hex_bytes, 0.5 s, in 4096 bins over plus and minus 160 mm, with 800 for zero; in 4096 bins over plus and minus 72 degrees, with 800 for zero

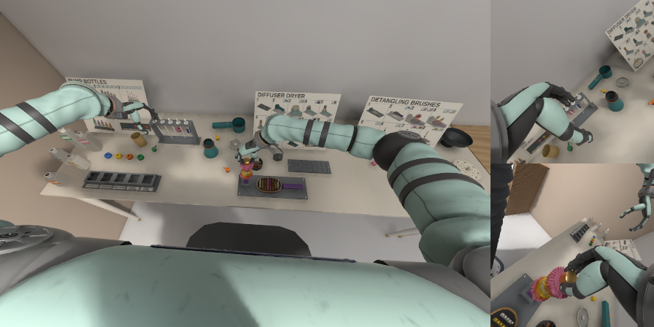R 6 544 339, 1 100 0, -100 1 1, 18, tips 12 24 104, 20 52 105, 5 55 105. L -345 434 432, 19 98 -3, -17 1 -98, 61, tips 13 -3 105, 18 -76 105, 3 -76 105. Base. Camera 772, 0 85 52, 100 0 0

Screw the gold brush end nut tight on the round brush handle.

80B8147FA7F87FDE4BF778008008008077F47FF8008008007F97FE8038008008003FA800800800800800800800800800800800800
